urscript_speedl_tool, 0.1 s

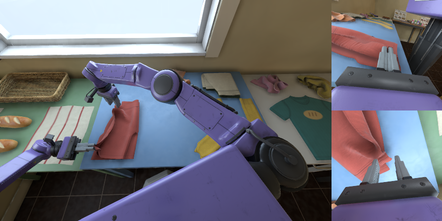R -282 549 397, 1 100 -1, -93 2 35, 41. L -330 557 160, 100 4 6, 6 0 -100, 3. Base. Head -24 57. Camera 1433, 0 84 54, 100 0 0

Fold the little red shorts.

speedl(in_tool([0.004, -0.001, 0.004, 0.02, -0.01, -0.08]), a=5) # right
rq_move(144) # right
speedl(in_tool([0.000, 0.000, 0.000, 0.00, 0.00, 0.00]), a=5) # left
rq_move(255) # left
set_base([0.000, 0.000, 0.00])
set_head([0.00, 0.00])
